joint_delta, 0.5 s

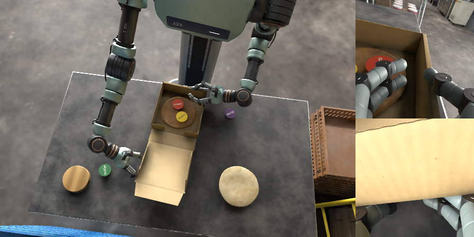R joints 34 4 38 63 -77 -30, 592 -79 32, 11 84 -54, 97 3 24, 21, tips 0 -20 146, 12 18 147, -12 18 147. L joints -37 4 112 77 -84 -4, 194 32 74, -1 -95 -30, -98 -4 17, 21, tips 0 20 145, 12 -18 147, -12 -18 146. Torso joints 780. Base. Camera 781 82 1172, -37 -7 -93, -26 96 3

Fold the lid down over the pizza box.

R397502729550412603499t500500500i500500500m500500500 L500500493496503490499t500499500i500500500m500500500 B500500500
